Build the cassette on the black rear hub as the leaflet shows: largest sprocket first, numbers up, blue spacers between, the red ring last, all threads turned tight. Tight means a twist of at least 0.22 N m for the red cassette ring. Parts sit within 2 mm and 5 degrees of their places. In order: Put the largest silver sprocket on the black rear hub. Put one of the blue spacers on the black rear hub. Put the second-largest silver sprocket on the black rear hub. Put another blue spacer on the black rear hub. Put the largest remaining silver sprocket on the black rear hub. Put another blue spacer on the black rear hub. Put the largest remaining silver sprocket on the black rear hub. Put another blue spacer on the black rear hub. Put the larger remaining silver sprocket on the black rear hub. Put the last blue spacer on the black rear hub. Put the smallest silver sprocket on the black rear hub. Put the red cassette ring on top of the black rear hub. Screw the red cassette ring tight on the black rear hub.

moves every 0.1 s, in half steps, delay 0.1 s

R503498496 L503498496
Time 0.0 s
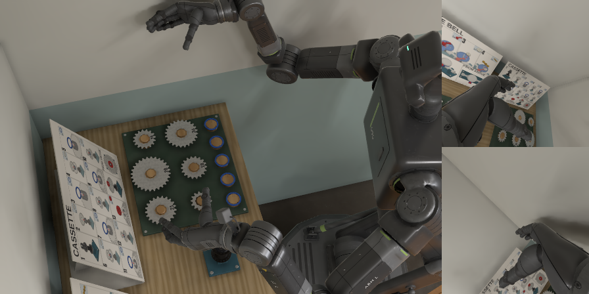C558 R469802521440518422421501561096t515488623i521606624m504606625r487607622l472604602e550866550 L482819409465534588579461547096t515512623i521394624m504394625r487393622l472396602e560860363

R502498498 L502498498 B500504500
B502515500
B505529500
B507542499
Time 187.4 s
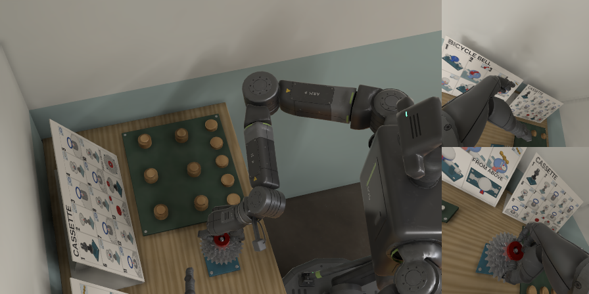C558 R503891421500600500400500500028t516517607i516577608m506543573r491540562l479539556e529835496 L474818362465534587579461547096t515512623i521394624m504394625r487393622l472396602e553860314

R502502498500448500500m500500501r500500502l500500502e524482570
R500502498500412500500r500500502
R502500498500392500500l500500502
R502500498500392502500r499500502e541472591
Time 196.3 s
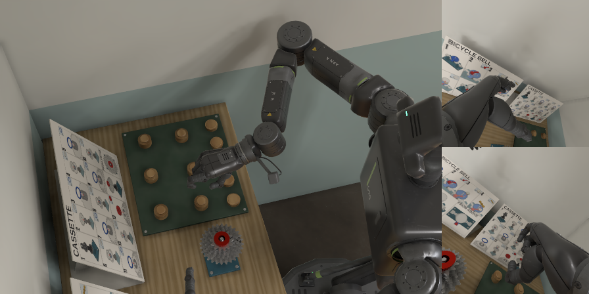C558 R489865447450584480421446470028t516517607i516577608m506543574r490541566l479539560e553830535 L474818362465534588579461547096t515512623i521394624m504394625r487393622l472396602e553860314

R492492513499494508500
R497498504
hold
hold
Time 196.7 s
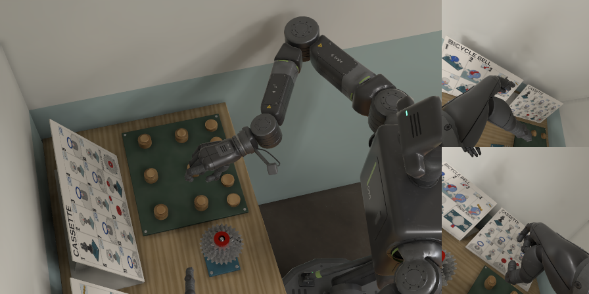C558 R487864450447582477425442467028t516517607i516577608m506543574r490541566l479539560e558830540 L474818362465534587579461547096t515512623i521394624m504394625r487393622l472396602e553860314

hold
hold
hold
R503498496
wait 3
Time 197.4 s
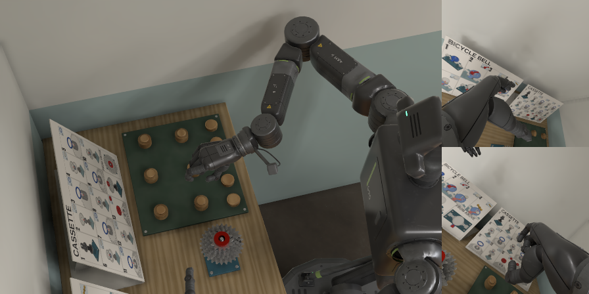C558 R487863450447582477425442467028t516517607i516577608m506543574r490541566l479539560e558830540 L474818362465534587579461547096t515512623i521394624m504394625r487393622l472396602e553860314

hold
hold
hold
hold
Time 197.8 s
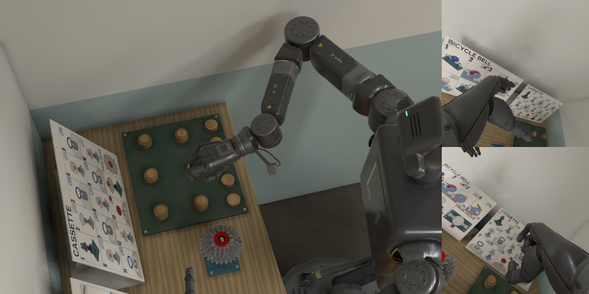C558 R487863450447582477425442467028t516517607i516577608m506543574r490541566l479539560e558830540 L474818362465534587579461547096t515512623i521394624m504394625r487393622l472396602e553860314

hold
hold
hold
hold
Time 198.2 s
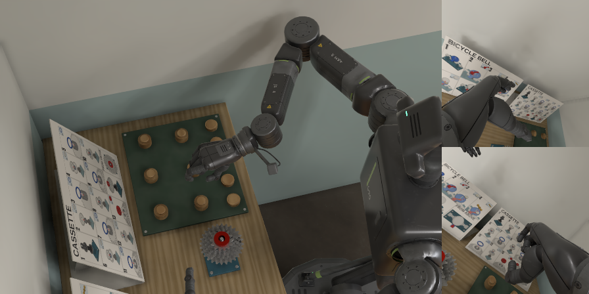C558 R487863450447582477425442467028t516517607i516577608m506543574r490541566l479539560e558830540 L474818362465534587579461547096t515512623i521394624m504394625r487393622l472396602e553860314

done
